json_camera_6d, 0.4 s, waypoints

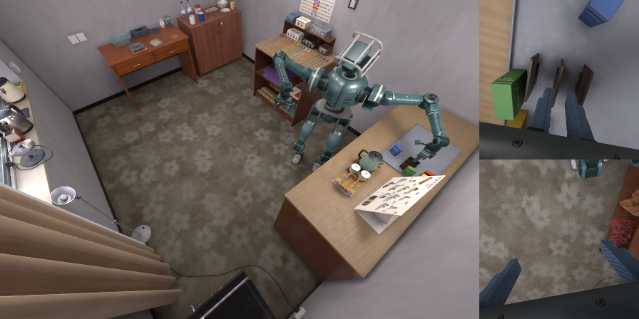R 336 -395 1549, 3 54 84, 86 42 -30, 110. L 1249 2 1390, 2 54 84, 81 -50 31, 19. Base. Camera 1298, -3 -54 -84
{"right": {"position": [0.336, -0.395, 1.549], "rotation": [0.515, -0.727, 0.454, 0.857, 0.419, -0.301], "gripper": 0.110}, "left": {"position": [1.249, 0.002, 1.390], "rotation": [-0.590, -0.674, 0.445, 0.807, -0.504, 0.308], "gripper": 0.019}, "base": [0.000, 0.000, 0.000]}

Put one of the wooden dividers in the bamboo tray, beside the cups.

{"right": {"position": [0.336, -0.395, 1.549], "rotation": [0.515, -0.727, 0.454, 0.857, 0.419, -0.301], "gripper": 0.110}, "left": {"position": [1.248, 0.030, 1.430], "rotation": [-0.590, -0.662, 0.463, 0.807, -0.504, 0.308], "gripper": 0.019}, "base": [0.000, 0.000, 0.000]}
